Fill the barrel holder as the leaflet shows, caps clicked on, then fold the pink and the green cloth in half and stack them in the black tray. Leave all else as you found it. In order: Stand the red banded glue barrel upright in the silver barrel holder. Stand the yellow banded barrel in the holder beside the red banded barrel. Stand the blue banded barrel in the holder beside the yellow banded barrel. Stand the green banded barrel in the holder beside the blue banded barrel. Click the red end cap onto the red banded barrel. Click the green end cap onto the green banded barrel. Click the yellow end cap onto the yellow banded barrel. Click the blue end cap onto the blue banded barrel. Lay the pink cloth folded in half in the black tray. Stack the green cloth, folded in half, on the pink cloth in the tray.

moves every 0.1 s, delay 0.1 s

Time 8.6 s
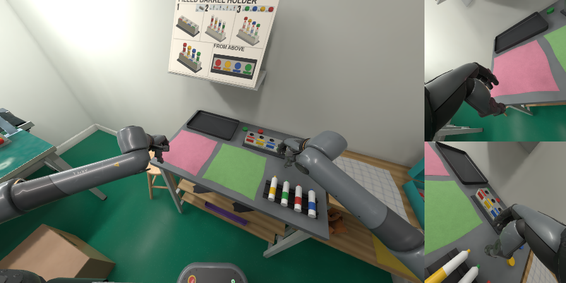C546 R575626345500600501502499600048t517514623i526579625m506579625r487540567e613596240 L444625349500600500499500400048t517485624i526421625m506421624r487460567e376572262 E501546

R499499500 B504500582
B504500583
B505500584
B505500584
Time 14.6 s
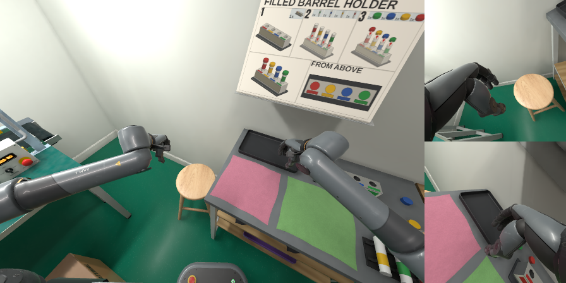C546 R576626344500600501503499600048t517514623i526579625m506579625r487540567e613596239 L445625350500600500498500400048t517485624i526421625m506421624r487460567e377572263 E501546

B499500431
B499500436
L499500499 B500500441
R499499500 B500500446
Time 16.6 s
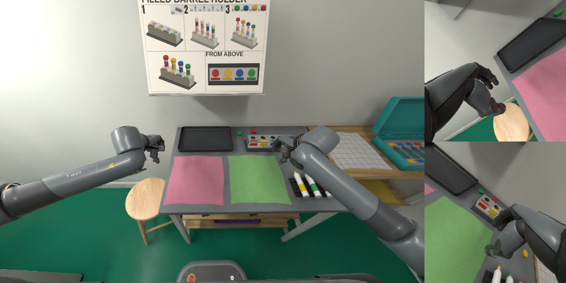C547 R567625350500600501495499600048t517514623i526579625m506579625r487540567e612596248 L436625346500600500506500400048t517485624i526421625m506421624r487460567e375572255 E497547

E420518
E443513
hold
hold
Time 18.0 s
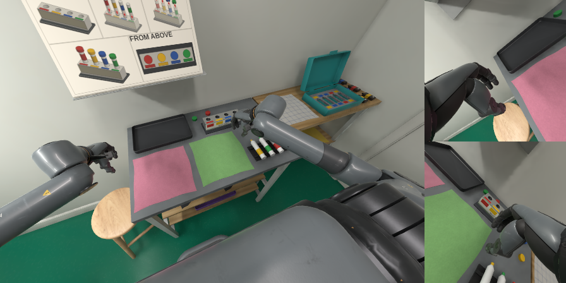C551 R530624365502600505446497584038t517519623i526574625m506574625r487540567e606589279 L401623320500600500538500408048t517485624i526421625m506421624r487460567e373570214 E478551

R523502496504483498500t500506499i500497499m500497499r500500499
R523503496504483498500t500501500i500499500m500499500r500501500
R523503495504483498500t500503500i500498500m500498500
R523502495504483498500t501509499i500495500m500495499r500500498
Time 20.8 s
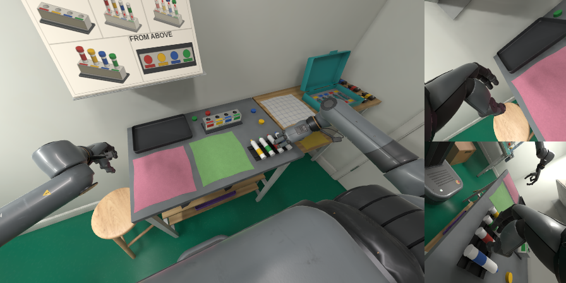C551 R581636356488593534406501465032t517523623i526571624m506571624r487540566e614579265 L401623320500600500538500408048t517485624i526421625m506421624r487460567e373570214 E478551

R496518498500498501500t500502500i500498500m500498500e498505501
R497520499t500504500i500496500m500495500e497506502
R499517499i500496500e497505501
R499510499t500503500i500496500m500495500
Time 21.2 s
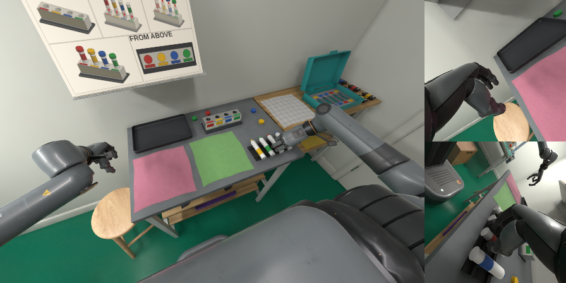C551 R580643355486593533407500463027t517525623i526569624m506568624r487540566e613581265 L401623320500600500538500408048t517485624i526421625m506421624r487460567e373570214 E478551

R500502500t500503500i500496500m500495500
Ri500496500m500495500
R500500500t500498500i500496500m500495500
R500501500i500495500m500501500
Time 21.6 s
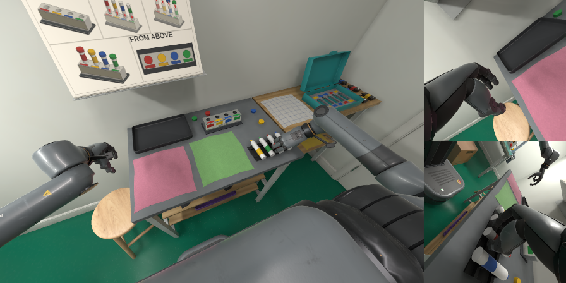C551 R580645355487593534407500463020t517527623i525564625m506563625r487540566e613582266 L401623320500600500538500408048t517485624i526421625m506421624r487460567e373570214 E478551

Rt500505499i500498499m500497498
Rt501519495i499493497m500491496r500500498
Rt503529490i499488495m500486494r500500497
R501498500t504530489i499485495m500484493
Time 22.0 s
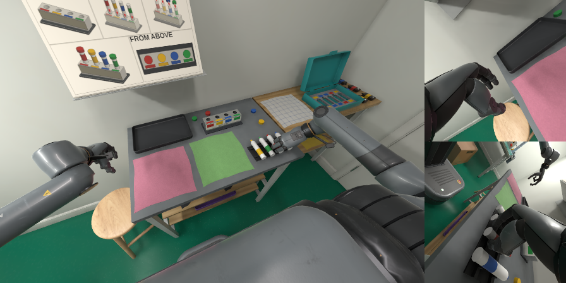C551 R579645355487593534407500463018t517529623i525563624m506563624r487540565e613582266 L401623320500600500538500408048t517485624i526421625m506421624r487460567e373570214 E478551

R501487500m500483492r500500497
R499475501500501501500r500500497
R494470503497503502500i499485494
R489470506494505504500m500485493r500500497
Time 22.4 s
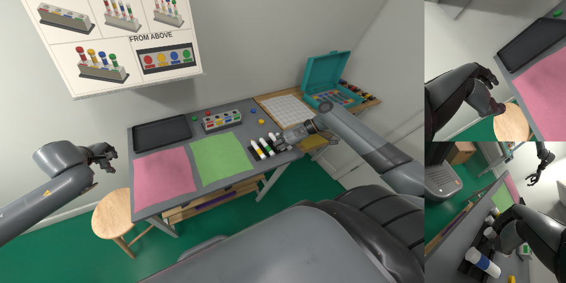C551 R579638355486593533406499465016t517529623i525562624m506561624r487540561e614580265 L401623320500600500538500408048t517485624i526421625m506421624r487460567e373570214 E478551

R483478510491508506500
R479487514488511507500e497497519
R477491514487512507500i499486495r500501498
R477491514487512508500
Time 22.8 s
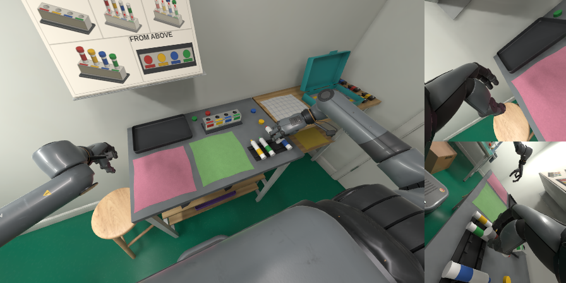C551 R571629360482596521403486479016t517529623i525562624m506561624r487540559e613578271 L401623320500600500538500408048t517485624i526421625m506421624r487460567e373570214 E478551

R478491513488512508500
R477492513488511508500r500501499
R477493513488511508500
R478492513488512508500
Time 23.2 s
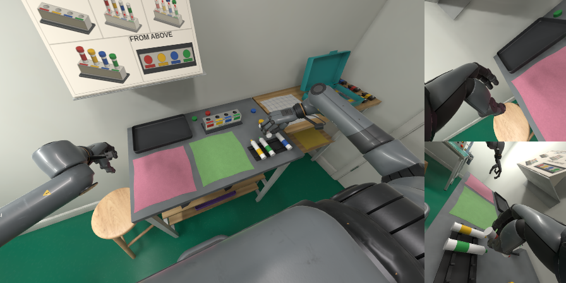C551 R561626365472596506404472500016t517529623i525562624m506561624r487542557e610580278 L401623320500600500538500408048t517485624i526421625m506421624r487460567e373570214 E478551

R478492513488512508500
R477492513488512508500
R477493513488512508500e494502511
R478493513488512507500
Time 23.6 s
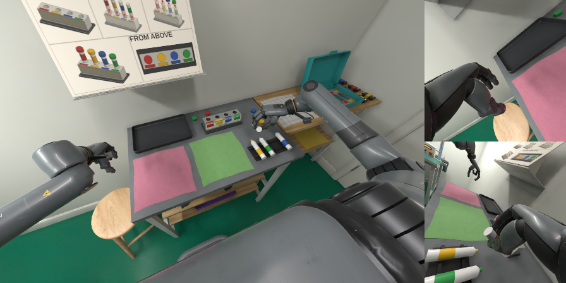C551 R550622370461592494410463523016t517529623i525562624m506561624r487542557e607582284 L401623320500600500538500408048t517485624i526421625m506421624r487460567e373570214 E478551

R478492513487511507500
R478492512488511508500
R478493512488512508500
R478493512488512508500
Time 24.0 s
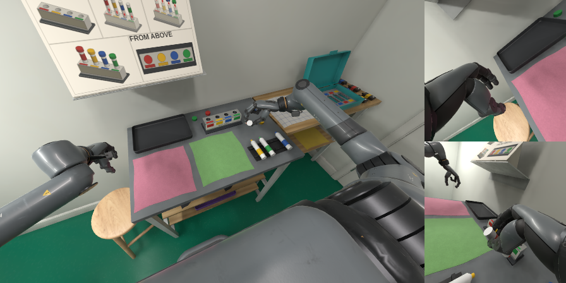C551 R540619376449585484420460545016t517529623i525562624m506561624r487542557e604583288 L401623320500600500538500408048t517485624i526421625m506421624r487460567e373570214 E478551

R478492512488512508500
R478492512488512508500
R478493512488512508500
R478493512488512507500
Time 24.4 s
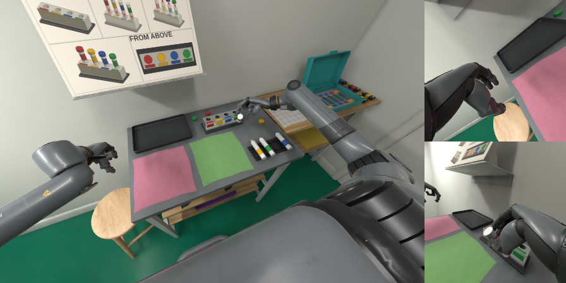C551 R530615381436574479435462566016t517529623i525562624m506561624r487542557e601585291 L401623320500600500538500408048t517485624i526421625m506421624r487460567e373570214 E478551

R477493512487512507500e497498506
R477493511488512508500e497498506
R478493511488512508500
R478493511488512508500
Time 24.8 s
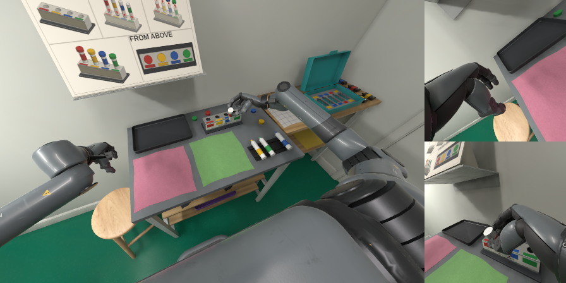C551 R520612386424562478452470583016t517529623i525562624m506561624r487542557e599585294 L401623320500600500538500408048t517485624i526421625m506421624r487460567e373570214 E478551

R478493511488512508500
R478493511487512507500
R478493512487512507500
R477493511488512508500
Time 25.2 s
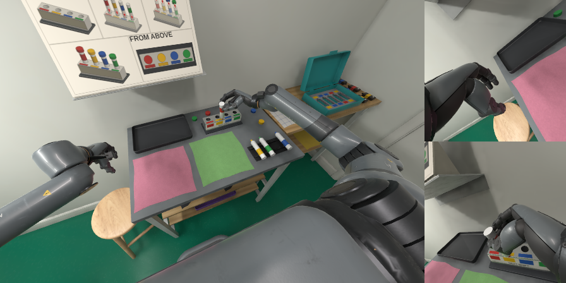C551 R510608392414548482471483594016t517529623i525562624m506561624r487542557e598584297 L401623320500600500538500408048t517485624i526421625m506421624r487460567e373570214 E478551

R474494511488512508500
R473495512488511507500e495479519
R475499511492507504500
R480503510497504502500
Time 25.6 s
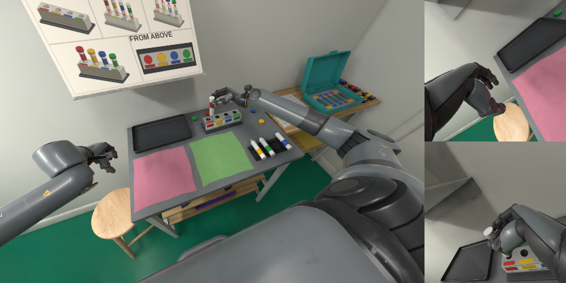C551 R498606397407536489487498599016t517529623i525562624m506561624r487542557e595578303 L401623320500600500538500408048t517485624i526421625m506421624r487460567e373570214 E478551

R486504506
R493502503
R497500501
hold
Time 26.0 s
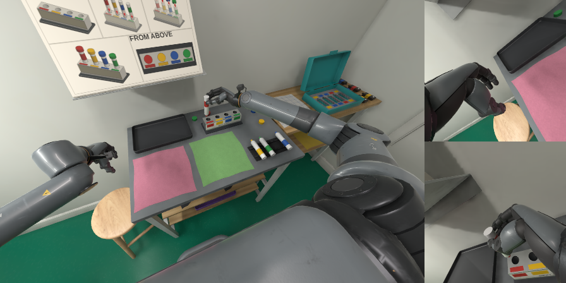C551 R493607399407535490489499599016t517529623i525562624m506561624r487542557e592577308 L401623320500600500538500408048t517485624i526421625m506421624r487460567e373570214 E478551

hold
hold
R502509500500500498500
R504517501501500497500
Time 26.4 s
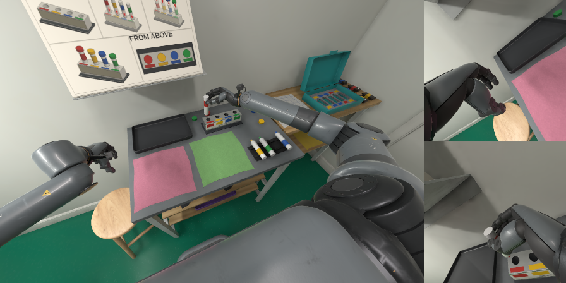C551 R493607400407535491490499599016t517529623i525562624m506561624r487542557e592577308 L401623320500600500538500408048t517485624i526421625m506421624r487460567e373570214 E478551

R503523501
R501525500500500499500
R500526500
R500525500
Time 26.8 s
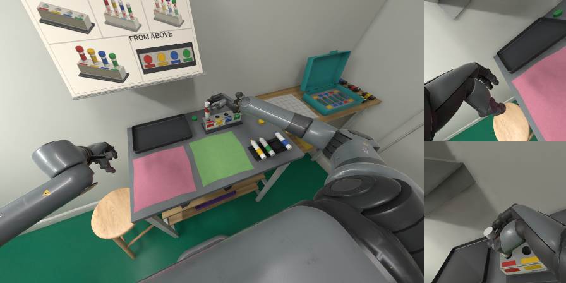C551 R494618400408538491489499599016t517529623i525562624m506561624r487542557e589582307 L401623320500600500538500408048t517485624i526421625m506421624r487460567e373570214 E478551

R499521500
R500516499
R500508500
hold
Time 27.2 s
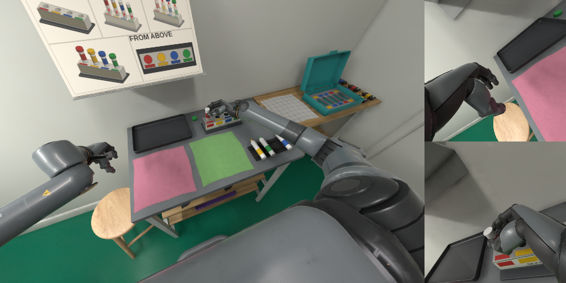C551 R494626400408538491490499599016t517529623i525562624m506561624r487542557e586589305 L401623320500600500538500408048t517485624i526421625m506421624r487460567e373570214 E478551

hold
R500500500t502523492i499490497m500489495r500501500
R501500500t501508498i500496499m500496498r500501500
Rt500499500i500501500m500501500r500499500
R503498500t500499500i500501500m500501500r500499500
R513493502t500499500i500502500m500502500
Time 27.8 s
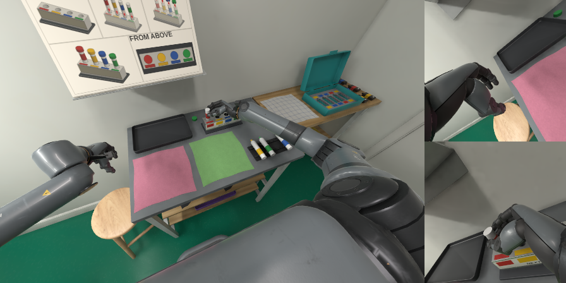C551 R494626400408538491490499599019t517527623i525563624m506562624r487542557e586590305 L401623320500600500538500408048t517485624i526421625m506421624r487460567e373570214 E478551

R524487502501499500500i500500499m500500499
R532485498504496498500t500497500i500503500m500503500
R534486494508493495500t500495500i501506500m500508500r500499504
R527492490510490494500r500498506
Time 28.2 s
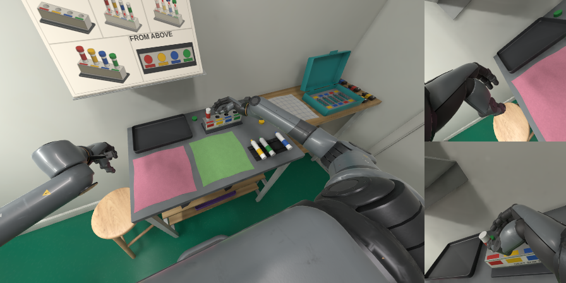C551 R505621399409541489486495599023t517525623i525566624m506564624r487542557e590589302 L401623320500600500538500408048t517485624i526421625m506421624r487460567e373570214 E478551

R518498486511488493500t500498500r500499507e507500492
R514501485512488493500i500502500r500500505
R514501485512488493500r500500504
R514502485512488493500
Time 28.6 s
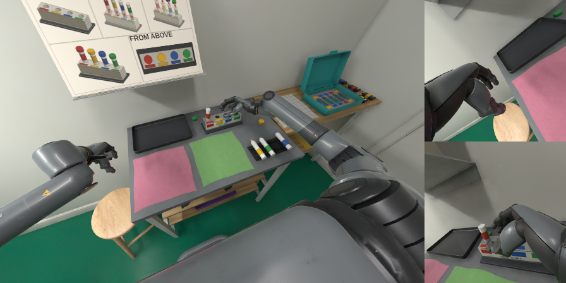C551 R514620393417553483468481593032t517522623i526571624m506571624r487540565e594589298 L401623320500600500538500408048t517485624i526421625m506421624r487460567e373570214 E478551

R514501485513488492500
R513501484512488492500
R513502484512488493500
R514502485512488493500
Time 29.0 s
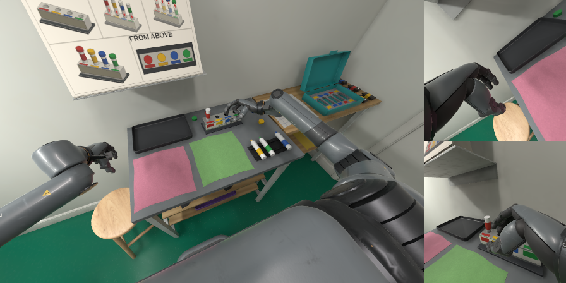C551 R520621386427566480450469581032t517522623i526571624m506571624r487540567e596589295 L401623320500600500538500408048t517485624i526421625m506421624r487460567e373570214 E478551

R514501485512488493500
R514501484512488492500
R513502484512488492500
R513502484512488493500e509493493
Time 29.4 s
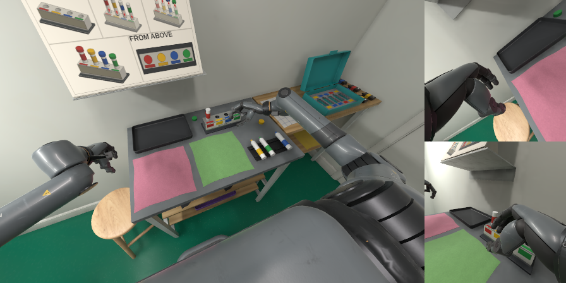C551 R527623380439577482433462563032t517522623i526571624m506571624r487540567e599588291 L401623320500600500538500408048t517485624i526421625m506421624r487460567e373570214 E478551

R514501484512488493500
R514501483511488492500
R514502484512489492500
R513502483512489493500
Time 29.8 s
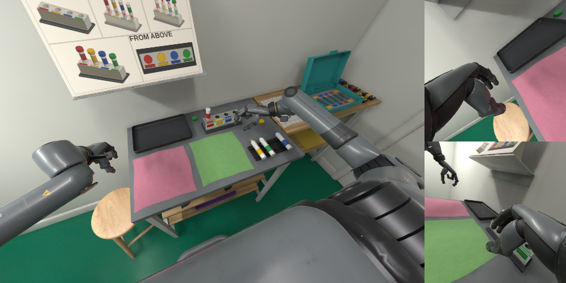C551 R533624373452587487419461543032t517522623i526571624m506571624r487540567e603585288 L401623320500600500538500408048t517485624i526421625m506421624r487460567e373570214 E478551

R513502483512488493500
R514502484512488492500
R514502483512488492500
R514502483512488493500
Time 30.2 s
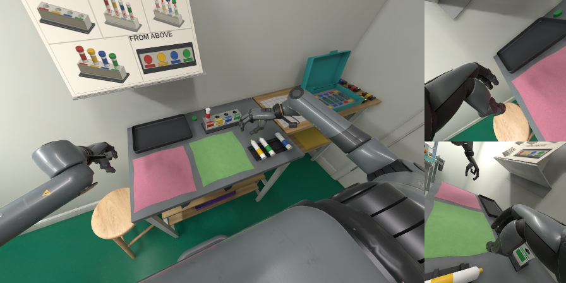C551 R540625366464593497409465520032t517522623i526571624m506571624r487540567e607583283 L401623320500600500538500408048t517485624i526421625m506421624r487460567e373570214 E478551

R514502483512488493500
R513503483512489492500
R513503483512489492500e509490485
R514502483512488493500e509489485
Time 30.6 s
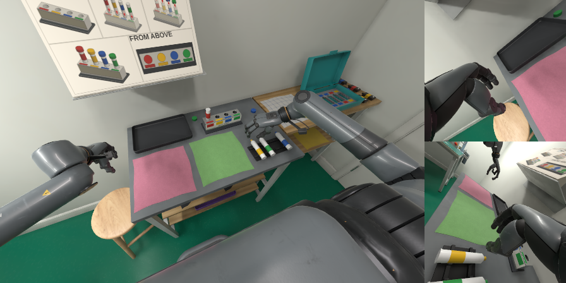C551 R546626359474596510403474498032t517522623i526571624m506571624r487540567e611580276 L401623320500600500538500408048t517485624i526421625m506421624r487460567e373570214 E478551

R514502483512488493500e508491484
R514503482512488492500e507493482
R514503482512489492500
R513506483511489493500
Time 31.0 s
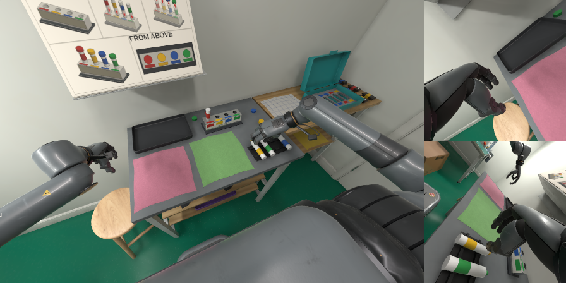C551 R552627351482595524403488477032t517522623i526571624m506571624r487540567e615576268 L401623320500600500538500408048t517485624i526421625m506421624r487460567e373570214 E478551

R512510485510490494500
R508514491507494496500
R503517497503497498500
R500514499
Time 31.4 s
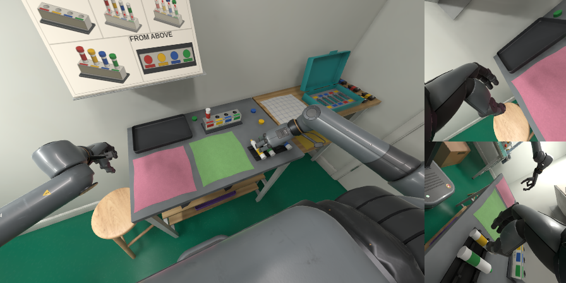C551 R557632347486593534406499465032t517522623i526571624m506571624r487540567e616576261 L401623320500600500538500408048t517485624i526421625m506421624r487460567e373570214 E478551

R500508500
R500503500
R500502499
hold
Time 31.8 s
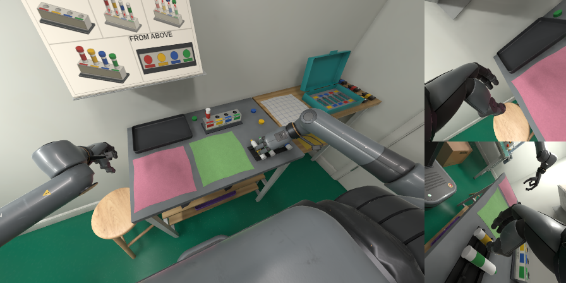C551 R557636347486593534407499464032t517522623i526571624m506571624r487540567e616577261 L401623320500600500538500408048t517485624i526421625m506421624r487460567e373570214 E478551

R500500500
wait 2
R499509499500500499500
R499518498t500502500i500499500m500498500
R499520499t500505500i500497500m500496500
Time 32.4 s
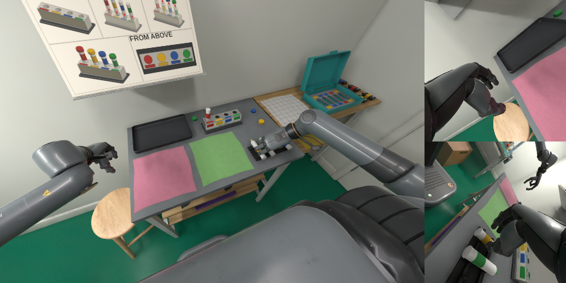C551 R557637346487593534407500464032t517522623i526571624m506571624r487540567e616577261 L401623320500600500538500408048t517485624i526421625m506421624r487460567e373570214 E478551

R500516500m500496500
R500509500t499504500i500497500m500496500
Rt499503500i500497500m500496500
Rt500503500i500497500m500496500
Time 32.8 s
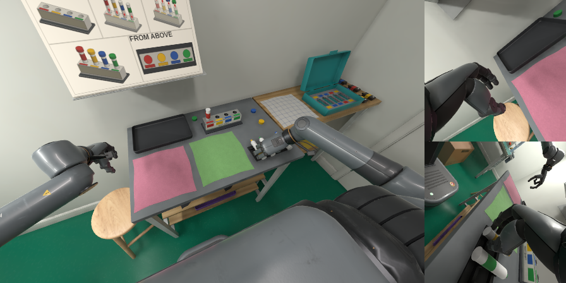C551 R557644346487593534407500464024t517527623i525568624m506566624r487540567e615580261 L401623320500600500538500408048t517485624i526421625m506421624r487460567e373570214 E478551

R500500500t500503500i500497500m500496500
Rt500499500i500497500m500500501
Ri500499500m500501500
Rt501512497i500497499m500495498r500500499
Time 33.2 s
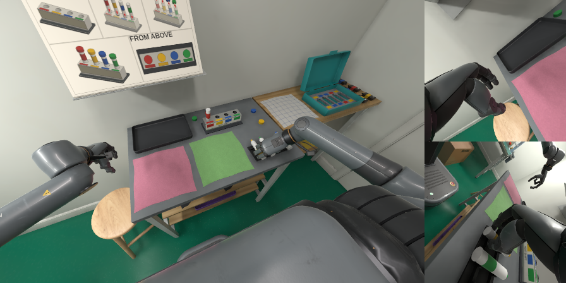C551 R557644346487593534407500464020t517528624i525565624m506563625r487540567e615580261 L401623320500600500538500408048t517485624i526421625m506421624r487460567e373570214 E478551

Rt503524492i499491497m500489495r500500497
R500498500t504532487i499486495m500485493
R500487500t504529488m500485493r500500497
R500475500500501500500i499485495m500485493r500500497e505487499
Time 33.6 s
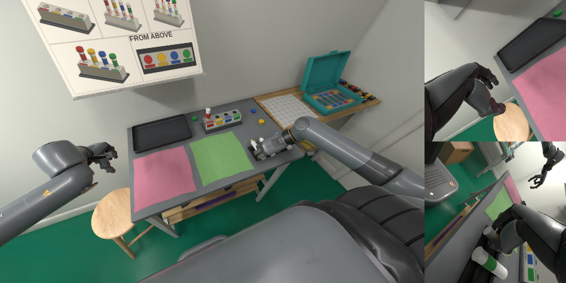C551 R557644346487593534407500464016t517532623i525565624m506563624r487540564e615580261 L401623320500600500538500408048t517485624i526421625m506421624r487460567e373570214 E478551

R497470504497503502500r500500497
R494471508493506504500r500500497
R491478514490509506500r500500497
R489487517489511507500
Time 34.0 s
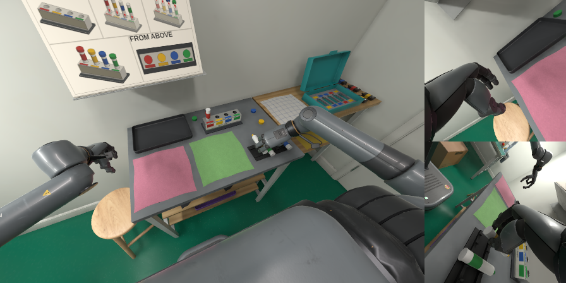C551 R555632348486594530405496469015t517532623i525565624m506562624r487540561e616576263 L401623320500600500538500408048t517485624i526421625m506421624r487460567e373570214 E478551

R488492518488511507500r500501498
R488492517487511508500
R488492517487512508500
R488492517488512508500r500501499
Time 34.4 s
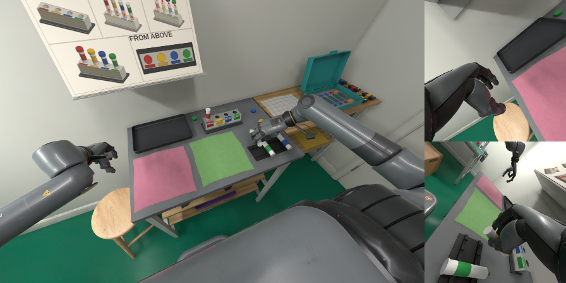C551 R550628355479597515403481487015t517532623i525565624m506562624r487541558e613578272 L401623320500600500538500408048t517485624i526421625m506421624r487460567e373570214 E478551

R488492517488512508500
R488493517488512507500e493503516
R488493517488512507500e493502515
R488492517488512508500e493503514
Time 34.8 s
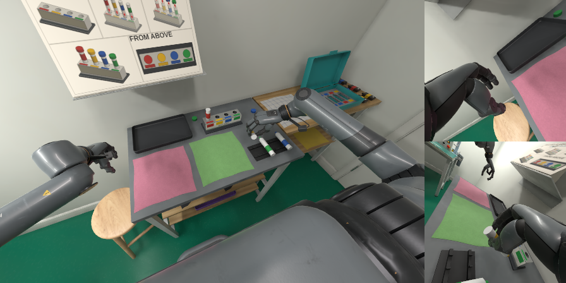C551 R544624362469595501405469510015t517532623i525565624m506562624r487542557e610580279 L401623320500600500538500408048t517485624i526421625m506421624r487460567e373570214 E478551

R488492517488512508500
R488492517488512508500
R489493517488512508500
R489493516488511507500
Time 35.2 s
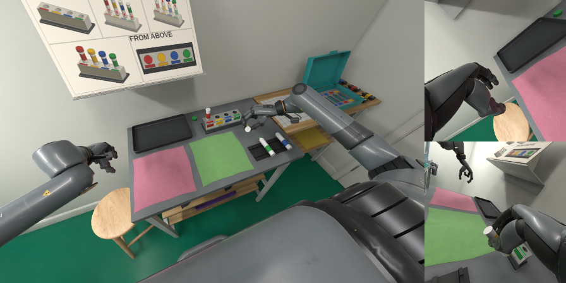C551 R539621369457590490413463533015t517532623i525565624m506562624r487542557e607581285 L401623320500600500538500408048t517485624i526421625m506421624r487460567e373570214 E478551

R488493516488512507500
R488493516488512508500
R489493516488512508500
R488493516488512508500
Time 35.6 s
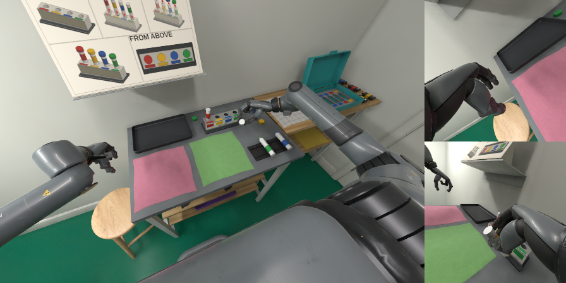C551 R533617376445581482425461554015t517532623i525565624m506562624r487542557e603584289 L401623320500600500538500408048t517485624i526421625m506421624r487460567e373570214 E478551

R488493516488512507500
R488493516488512507500e496498507
R489493516488512508500e497498507
R489493515488512508500
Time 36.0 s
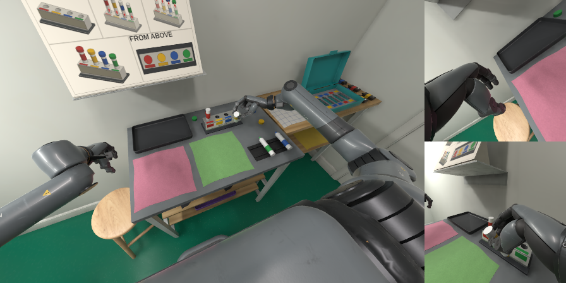C551 R527614383433571478441466573015t517532623i525565624m506562624r487542557e601584292 L401623320500600500538500408048t517485624i526421625m506421624r487460567e373570214 E478551

R488493515488512507500
R488493515488512507500
R488493516488512508500
R489494515488512508500
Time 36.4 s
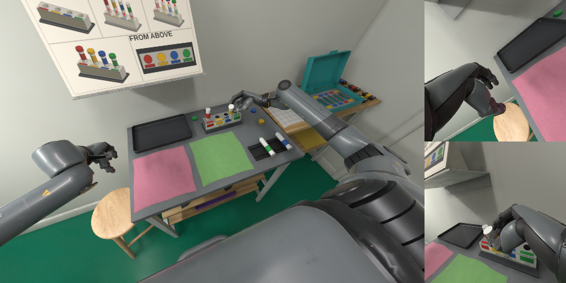C551 R522610390421558479459476588015t517532623i525565624m506562624r487542557e599583295 L401623320500600500538500408048t517485624i526421625m506421624r487460567e373570214 E478551

R488493515488512507500
R488493515488512507500
R485494516488512508500
R483496516488512507500
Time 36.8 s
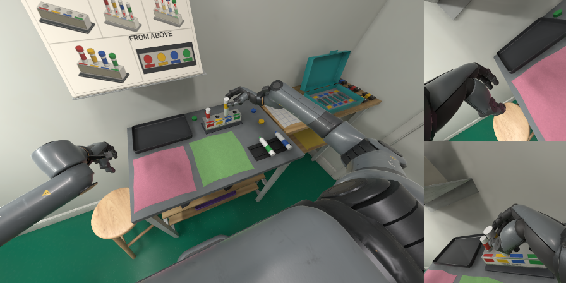C551 R516607397412545485478490597015t517532623i525565624m506562624r487542557e598582298 L401623320500600500538500408048t517485624i526421625m506421624r487460567e373570214 E478551

R481499514492508504500
R481502510497504502500e491496512
R486503506e492498509
R493502503
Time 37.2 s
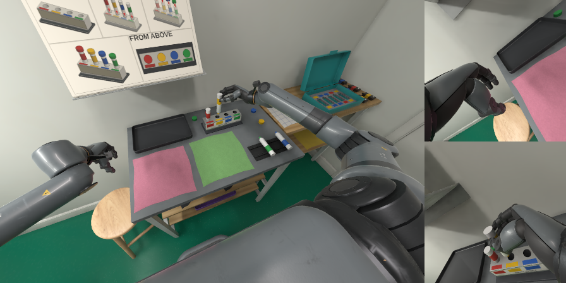C551 R508606403407536490490500599015t517532623i525565624m506562624r487542557e595580303 L401623320500600500538500408048t517485624i526421625m506421624r487460567e373570214 E478551

hold
hold
hold
hold
R500508500501500498500
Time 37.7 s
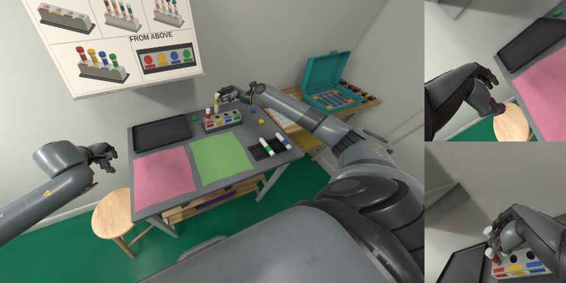C551 R506607404407536491490500600015t517532623i525565624m506562624r487542557e593580305 L401623320500600500538500408048t517485624i526421625m506421624r487460567e373570214 E478551

R501517500503500497500
R501523499
R501525499501500499500
R500526500
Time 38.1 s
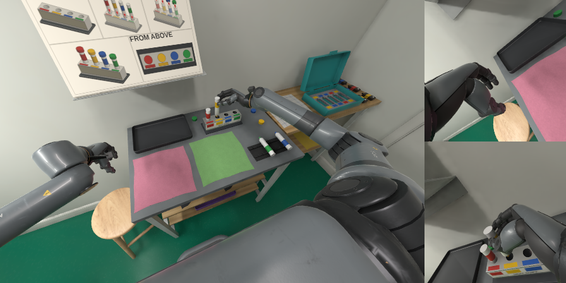C551 R507614404408539492490498600015t517532623i525565624m506562624r487542557e592583304 L401623320500600500538500408048t517485624i526421625m506421624r487460567e373570214 E478551

R499525500
R499521500
R500516500
R500509499
